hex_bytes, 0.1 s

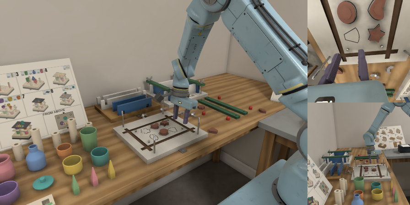R 88 389 776, -11 99 -9, -66 0 75, 42. Camera 1251, 0 39 92, 100 1 0

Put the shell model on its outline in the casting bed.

7257317D78138727A0698
